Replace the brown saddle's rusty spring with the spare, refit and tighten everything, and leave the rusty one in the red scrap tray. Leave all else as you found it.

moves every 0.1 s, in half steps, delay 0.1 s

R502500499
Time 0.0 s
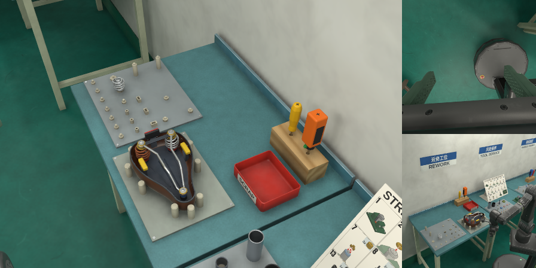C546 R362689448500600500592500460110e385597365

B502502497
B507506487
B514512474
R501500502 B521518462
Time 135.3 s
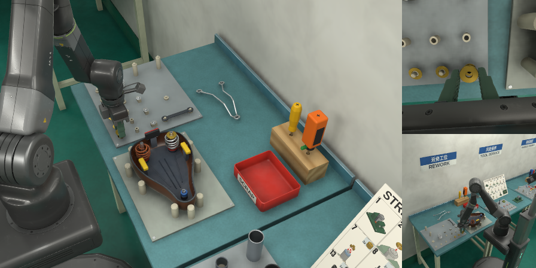C546 R437745491500600500547500412029e418596477

R501510498
hold
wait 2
R499498497500500500513
hold
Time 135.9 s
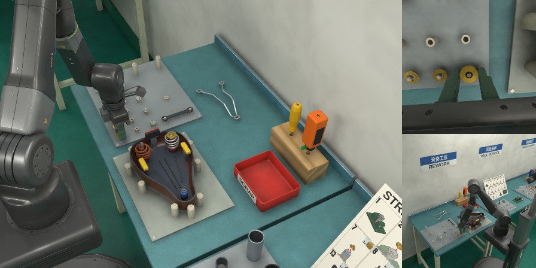C546 R437747491500600500547500412029e419599479

hold
hold
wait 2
R501484498
R501464498
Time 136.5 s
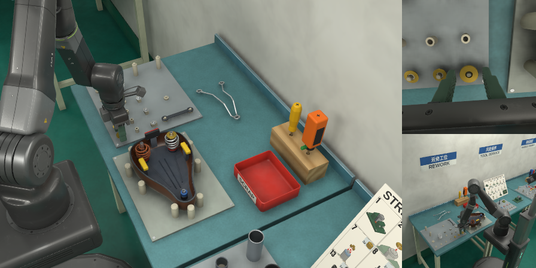C546 R437747491500600500547500412042e419599479

R503438495
R507418488500498500500
R518410473500494500500
R527414458500492500512
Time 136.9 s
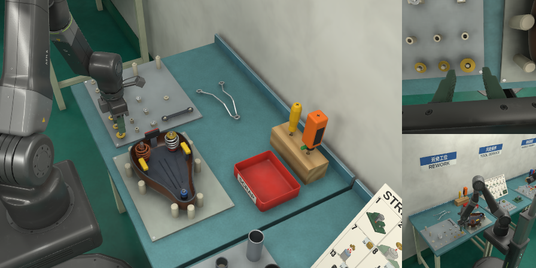C546 R438735490500600500547500412042e417589468

R541432443500490500500
R551450430500488500500
R557470422500486500500
R559484419500484500500
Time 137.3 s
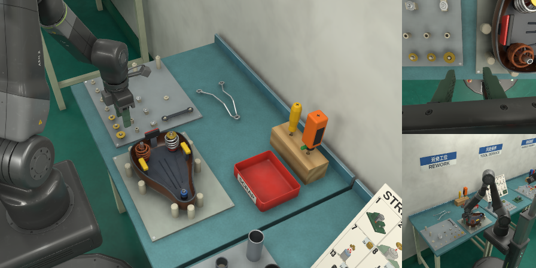C546 R448719477500600501555501416054e421577446

R555496423498486499500
R546500434498488499500
R532504458498492499500
R515508479
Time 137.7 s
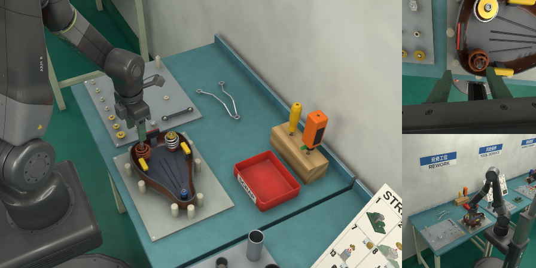C546 R458718463499600500562501422054e426575440

R504508493
hold
hold
hold
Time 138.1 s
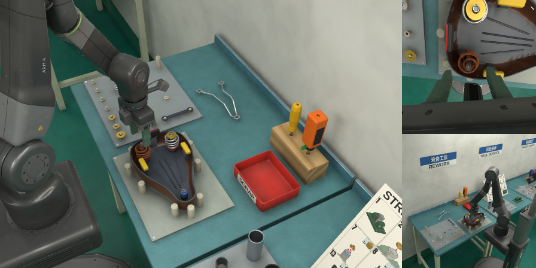C546 R460719460500600500563500423054e428576441

R500514500
R500530500
R500544500
R498550499
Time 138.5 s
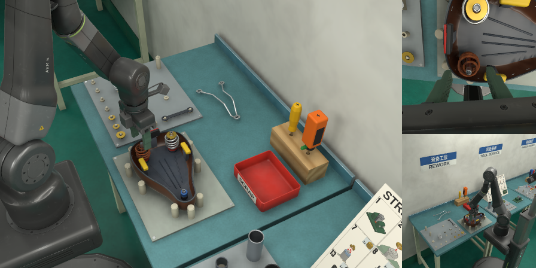C546 R460724460500600500563500423054e430578444

R498544499
R498528499
R499512497
hold
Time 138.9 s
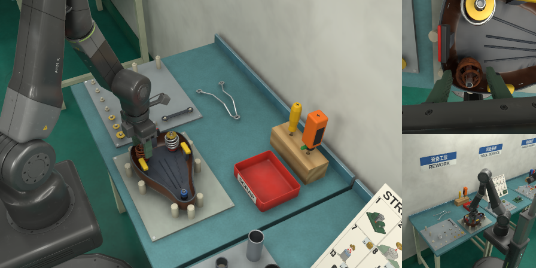C546 R460732460500600499563500423054e436584453

hold
R500500500500498500476
hold
hold
hold
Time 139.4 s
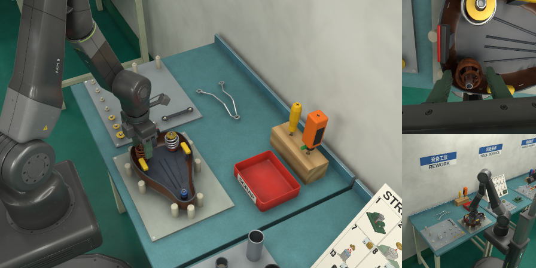C546 R460732460500600499564500423054e436584454

hold
hold
hold
hold
R499488497
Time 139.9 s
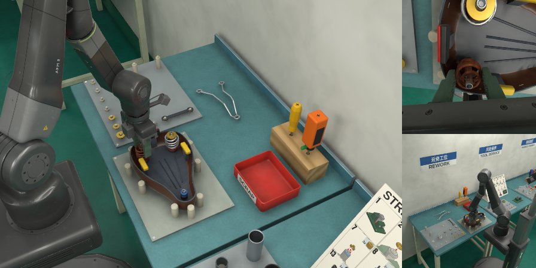C546 R460732460500600499564500423041e436584454

R499474497
R498456499
R498442499
R501432498
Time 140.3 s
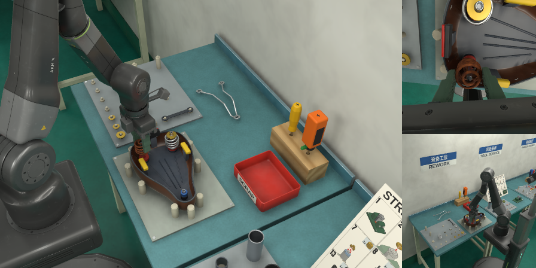C546 R460725460500600499564500423041e433581448

R506430497
R532452493
R560480489
R586498484
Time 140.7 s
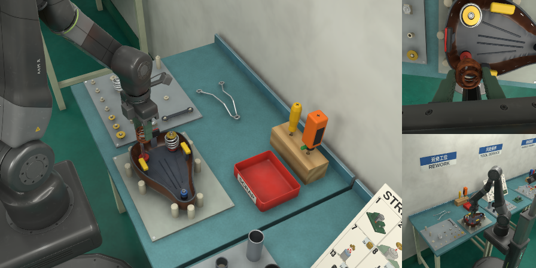C546 R465713460500600500564500423041e426574436

R602500481
R607500480501500498500
R607500480
R606500481
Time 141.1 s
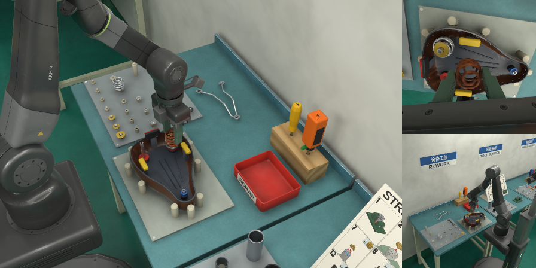C546 R486713456499600500564501423041e438577435

R606500481
R605498479
R605498479
R606498481
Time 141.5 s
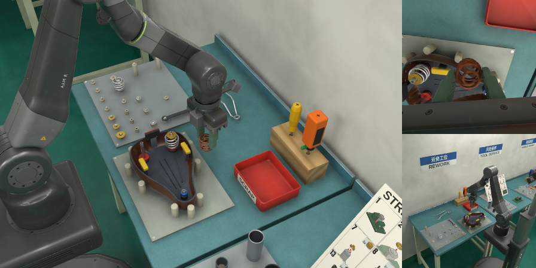C546 R510713452499600500564501423041e452583435

R606500481
R604506480
R600514480
R586536484
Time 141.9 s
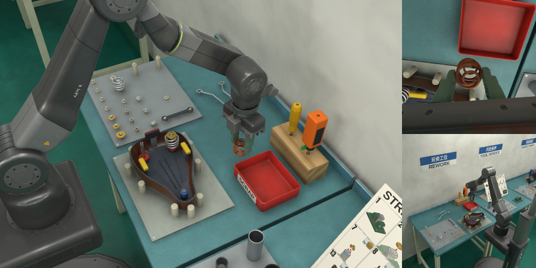C546 R533715447499600500564500423041e465591434

R565554487
R536554494
R513538498
R500518500
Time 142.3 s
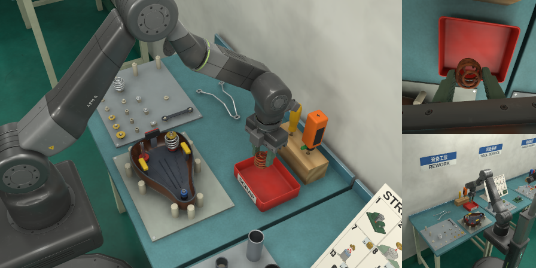C546 R546725445499600500564500423041e478602435

hold
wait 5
R497498501
hold
hold
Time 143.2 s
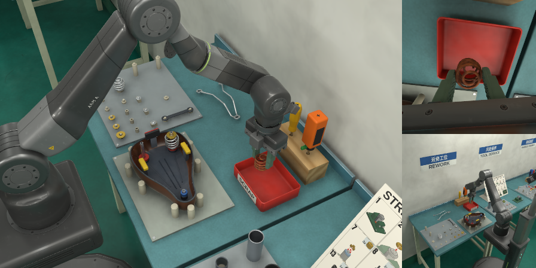C546 R545727445500600500564500423041e479604435

hold
R506514494
R513534489
R513560489
R509574493
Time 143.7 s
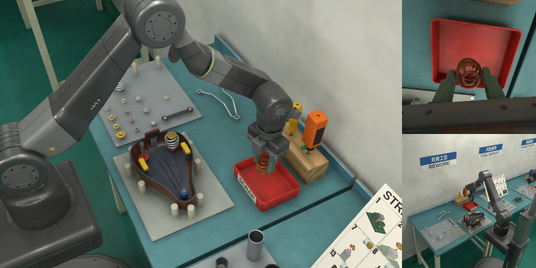C546 R548732444500600500564500423041e482606435

R502562497
R499538497
R497516498
hold
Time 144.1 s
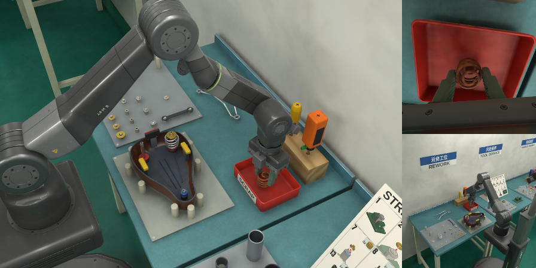C546 R548744443500600500564500423041e488615437

hold
hold
R499498502500500500519
hold
hold
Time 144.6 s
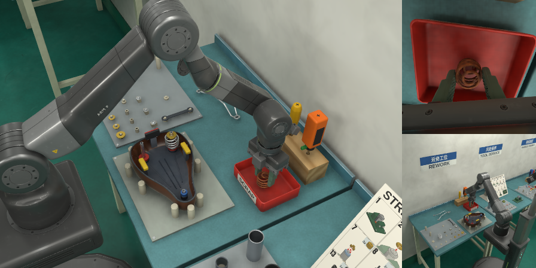C546 R548744443500600500564500423041e488615437

R498498499
hold
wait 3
R498480499
R497458501
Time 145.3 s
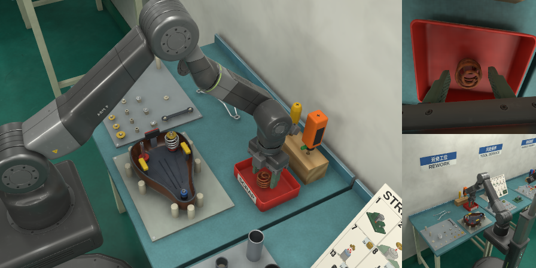C546 R548744443500600500564500423060e488615437

R494430503
R488410509
R472406523
R451420541
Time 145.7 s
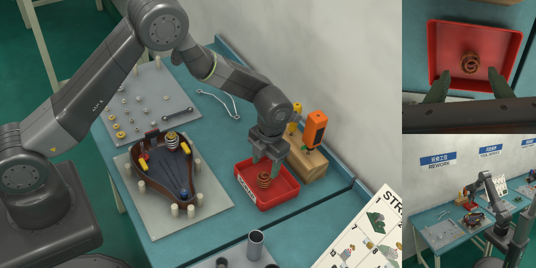C546 R547730444500600500564500423060e482606435

R431446557
R423472568
R418490572
R415496573
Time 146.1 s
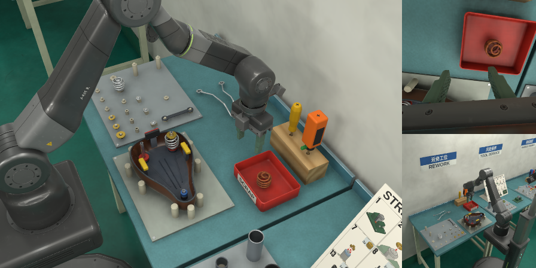C546 R534718456500600500564500423060e469596439

R415498573
R416498571
R416500571
R416500571
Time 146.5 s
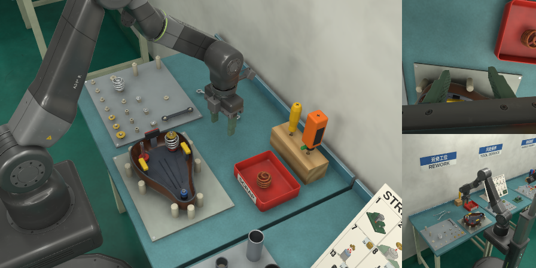C546 R516718472500600500564500423060e458591447

R416500571
R416498571
R416498571
R416498571
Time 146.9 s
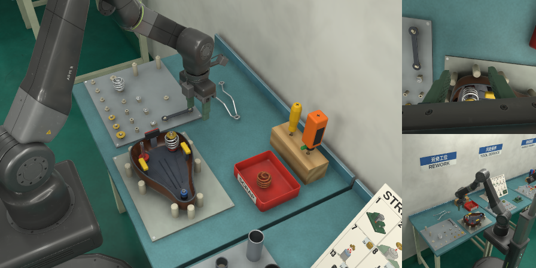C546 R498718488500600500564500423060e447589454

R416498571
R416498571
R418498572
R418500572
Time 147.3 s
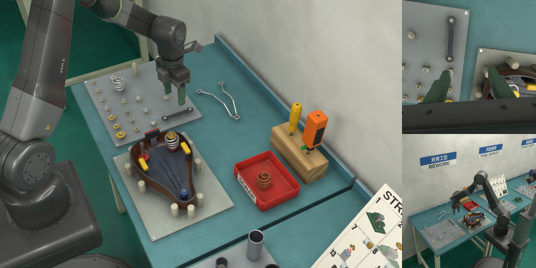C546 R480718504500600500564500423060e437589461

R416498571
R415498569
R417498570
R417500570
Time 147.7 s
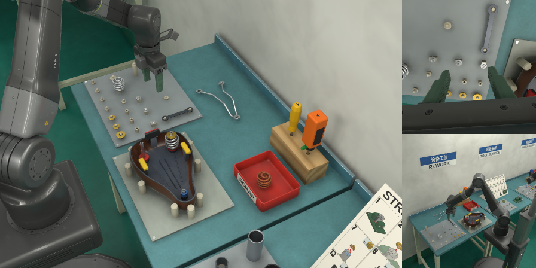C546 R462718520500600500564500423060e426591468

R417498570
R419498571
R419500571
R420506569
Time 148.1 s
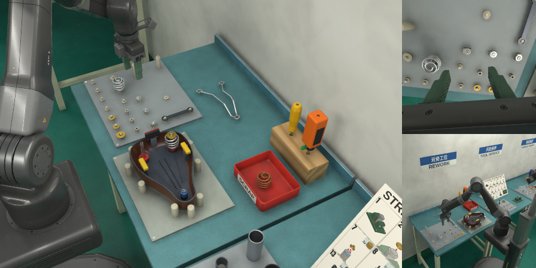C546 R444718536500600500564500423060e417595475

R431532557
R450556542
R472556523
R491540507
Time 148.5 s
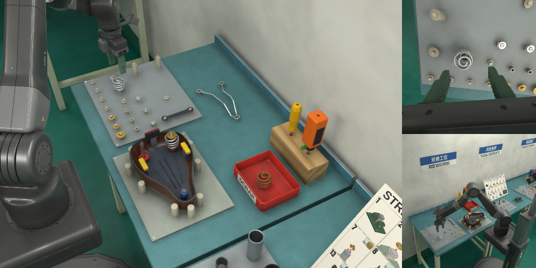C546 R429725549500600499564499423060e409603484

R499520497
hold
hold
R499498497
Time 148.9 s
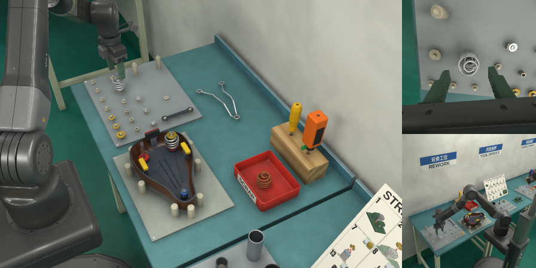C546 R428730550500600500564500423060e409606487

hold
hold
hold
R500498496
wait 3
R501510498
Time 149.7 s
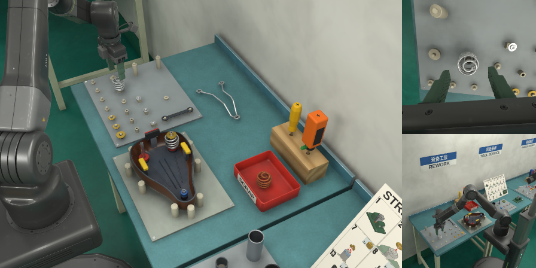C546 R428731549500600500564500423060e409606487

R500522500
R498536499
R498540499
R499534497
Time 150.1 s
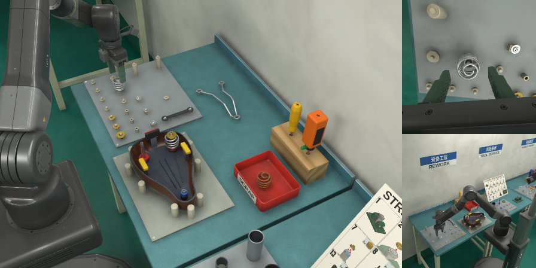C546 R428735550500600500564500423060e409609489

R499522497
R499510497
hold
hold
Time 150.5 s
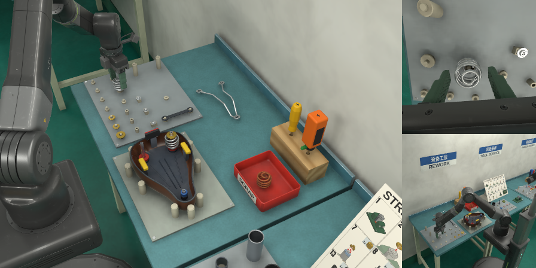C546 R428741550500600500564500423060e409612492

R499498497500500500470
hold
hold
hold
hold
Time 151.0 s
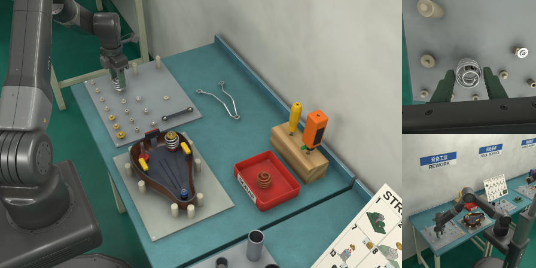C546 R428741550500600500564500423041e409612492

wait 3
R499488497
R499474497
R500452496
R501432494
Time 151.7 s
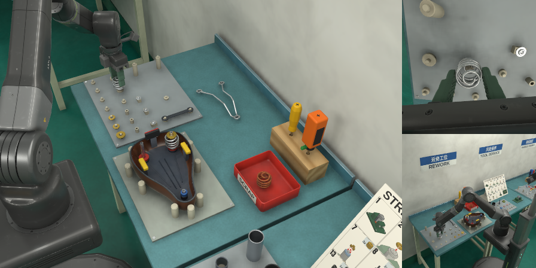C546 R428738550500600500564500423041e409611491

R506414482
R511406465
R518416441
R522434423
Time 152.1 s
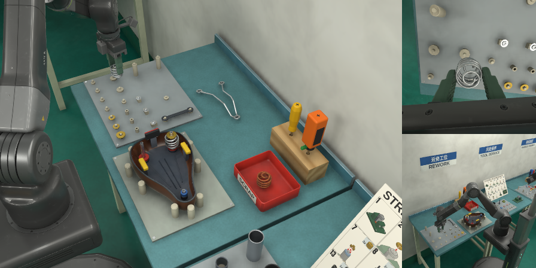C546 R429722546500600500564500423041e409599481

R529460408
R531478400
R533492397
R531496395
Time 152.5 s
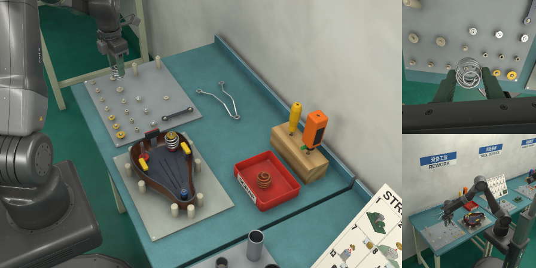C546 R436712525500600500564500423041e413585463

R531498395
R533498397
R533498397
R533498397
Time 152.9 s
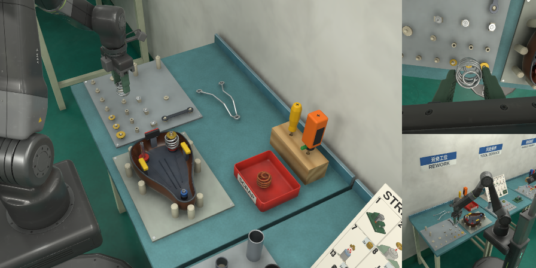C546 R443712502500600500564500423041e416579452

R530498397
R530500397
R531500400
R529498408
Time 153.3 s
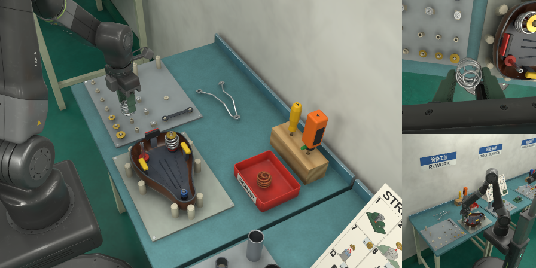C546 R449712483500600500564501423041e418575443

R522498432
R514500457
R507500481
hold
